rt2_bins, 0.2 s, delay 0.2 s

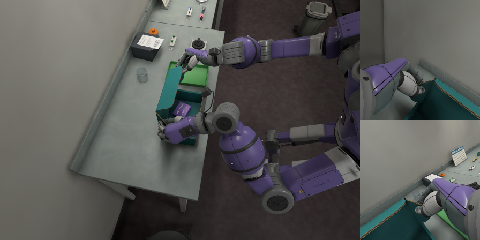R 679 -36 172, 61 44 -66, 59 -80 1, 0, tips 15 38 124, 20 52 125, 4 52 125, -13 51 122. L 678 201 171, 61 -43 -66, -59 -81 -1, 0, tips 15 -38 124, 22 -52 125, 4 -52 124, -13 -51 122. Base. Camera 551 501 765, 11 -48 -87, -98 -21 -1

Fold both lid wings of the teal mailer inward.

0 120 136 125 127 117 122 255 128 128 128 128 128 128 128 128 128 128 128 128 121 119 125 128 118 134 255 128 128 128 128 128 128 128 128 128 128 128 128 128 128 128
